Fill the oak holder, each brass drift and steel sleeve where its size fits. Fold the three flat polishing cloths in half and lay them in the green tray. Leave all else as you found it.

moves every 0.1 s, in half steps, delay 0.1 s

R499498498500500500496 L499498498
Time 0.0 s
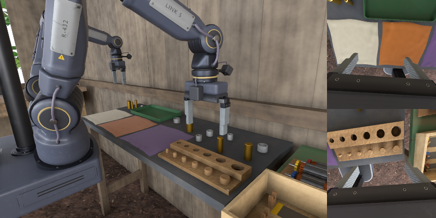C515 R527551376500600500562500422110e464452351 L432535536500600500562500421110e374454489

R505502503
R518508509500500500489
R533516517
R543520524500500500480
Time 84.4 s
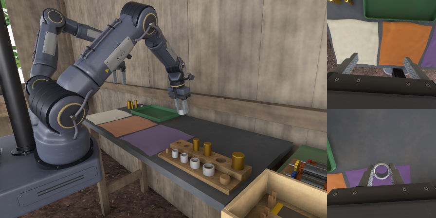C515 R521568472514598511562500422037e483470403 L432535536500600500562500421110e374453489

R513498416
R512498417
R512498417
R513498416
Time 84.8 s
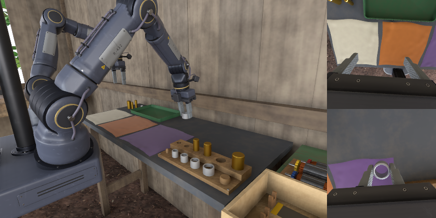C515 R523568455514599511562500422037e483465391 L432535536500600500562500421110e374453489

R514498418
R513498416
R513498419
R512498417
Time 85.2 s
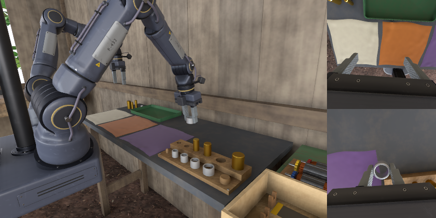C515 R526568438514599511562500422037e483461380 L432535536500600500562500421110e374453489

R512498417
R513498416
R513500419
R513500419
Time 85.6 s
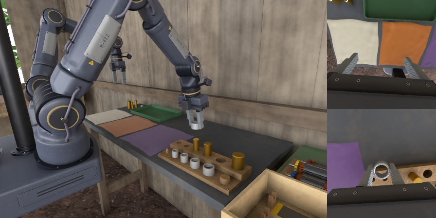C515 R530568421514599511562500422037e481459370 L432535536500600500562500421110e374453489

R512498417
R510498416
R513498416
R514498418
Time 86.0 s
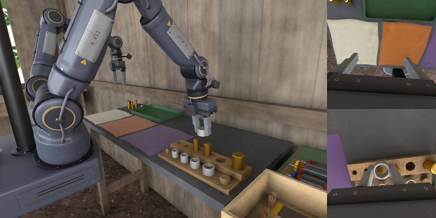C515 R532568404514599511562500422037e478458361 L432535536500600500562500421110e374453489

R512498417
R512498417
R512498417
R513498416
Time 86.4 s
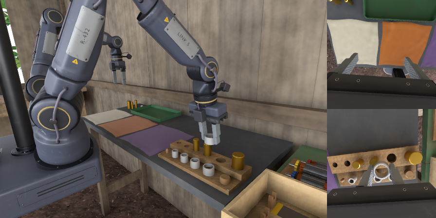C515 R536568387513599511562500422037e476457354 L432535536500600500562500421110e374453489

R512498417
R511502420
R510520434
R508540447
